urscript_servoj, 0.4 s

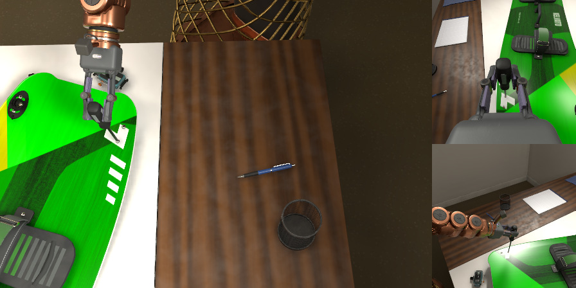R joints -35 12 19 21 69 2 72, 753 305 218, 68 52 -52, 60 -80 -2, 26. Torso joints 520. Camera 954 839 1082, -32 -33 -89, -69 72 -1
servoj([-0.6103, 0.2099, 0.3340, 0.3745, 1.2118, 0.0306, 1.2633])
rq_move(185)
set_torso([0.520])

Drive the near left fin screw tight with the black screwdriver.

servoj([-1.0441, 0.1590, 0.5996, 0.3333, 0.9782, -0.1450, 1.2545])
rq_move(252)
